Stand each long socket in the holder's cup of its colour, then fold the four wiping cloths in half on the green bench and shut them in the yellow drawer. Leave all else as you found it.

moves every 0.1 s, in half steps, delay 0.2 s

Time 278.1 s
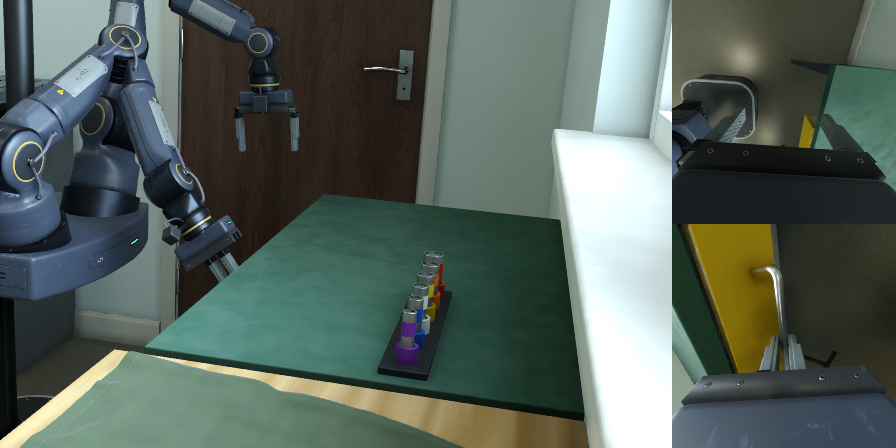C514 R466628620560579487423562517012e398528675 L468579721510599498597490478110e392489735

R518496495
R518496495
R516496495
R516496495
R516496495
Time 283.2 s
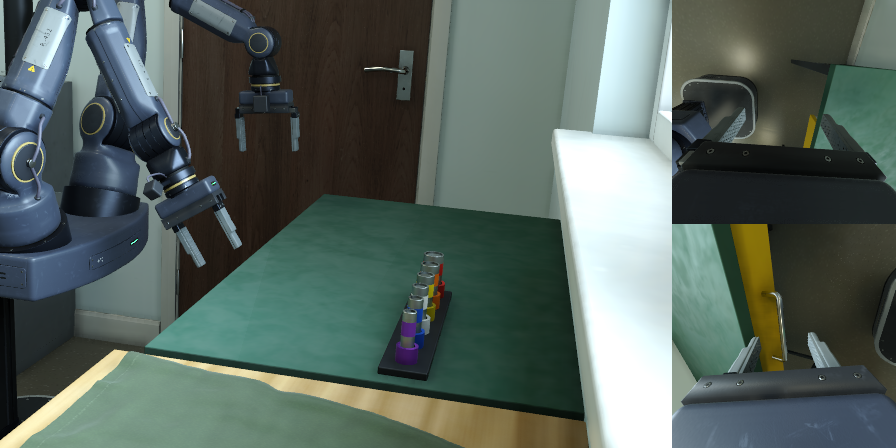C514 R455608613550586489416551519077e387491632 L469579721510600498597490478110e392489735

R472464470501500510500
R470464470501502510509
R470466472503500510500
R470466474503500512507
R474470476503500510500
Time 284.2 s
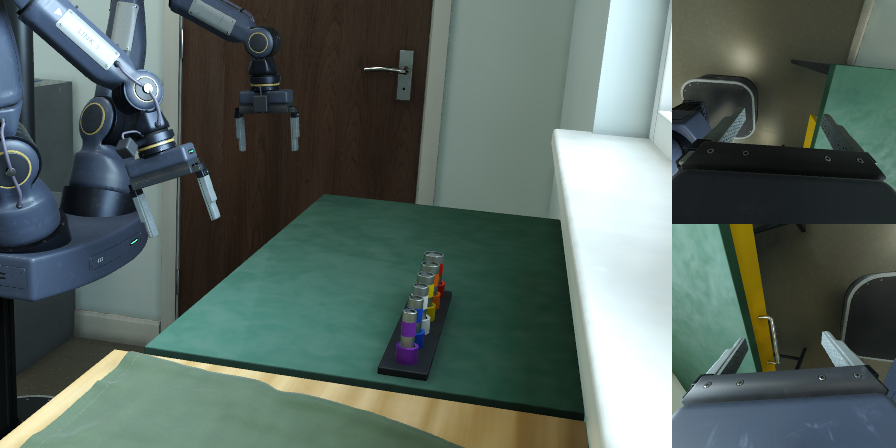C514 R442592599535593492409536521108e365487584 L469579721510600498597490478110e392489735

hold
hold
hold
hold
hold
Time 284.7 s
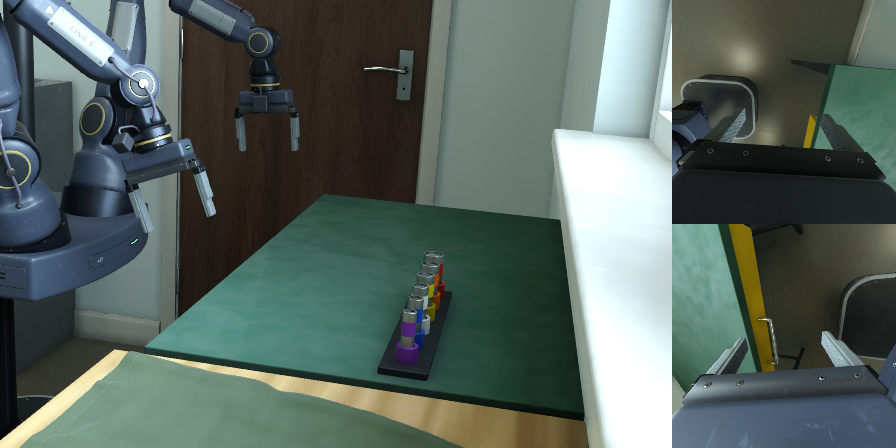C514 R441591598534594493409535521108e363488583 L469579721510600498597490478110e392489735

hold
hold
hold
hold
hold
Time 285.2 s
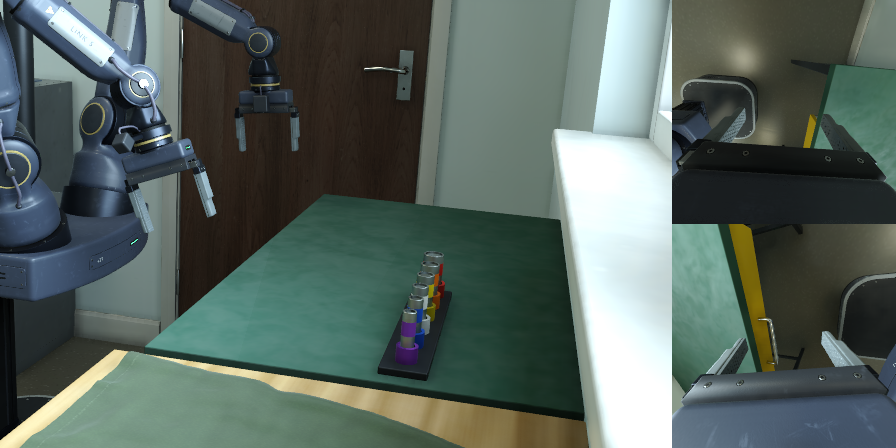C514 R441591598534594493409535521108e363488583 L469579721510600498597490478110e392489735

done
